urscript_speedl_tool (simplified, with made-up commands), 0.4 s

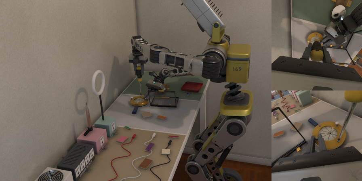R 0 910 1844, -61 50 -62, -72 -1 70, 13. L -35 757 1895, 0 100 0, 94 0 -35, 33. Base. Camera 949, -3 42 91, 100 8 0

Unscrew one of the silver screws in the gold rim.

right: speedl(in_tool([0.000, 0.000, 0.000, 0.00, 0.00, 0.00]), a=5)
right: rq_move(255)
left: speedl(in_tool([0.000, -0.004, 0.002, 0.00, 0.00, 2.09]), a=5)
left: rq_move(255)
set_base([0.000, 0.000, 0.000])
